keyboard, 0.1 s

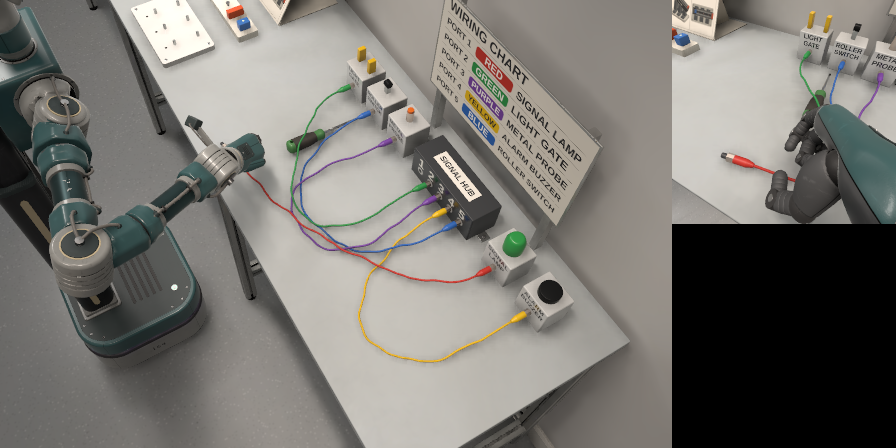R -227 1222 924, -32 86 40, 78 0 62, 13, tips 18 27 107, 17 67 108, 6 43 74, -10 40 66, -21 39 59. Base. Camera 1300, 0 86 52, 100 0 0

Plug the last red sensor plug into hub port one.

B 2 6 -0.3
